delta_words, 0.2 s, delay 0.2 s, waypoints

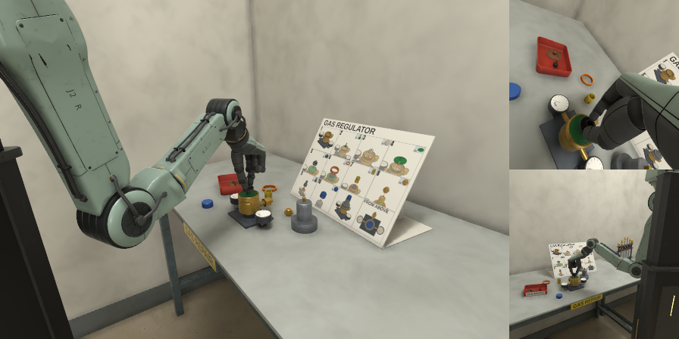R -40 316 847, 1 100 1, 46 -1 89, 4, tips 20 40 149, 21 74 150, 8 54 76, -13 52 68. Base. Camera 1235, -2 31 95, 100 6 0

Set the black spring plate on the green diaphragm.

R down 13 close 4t500506498i501493498m500500500r500499500 B500500500
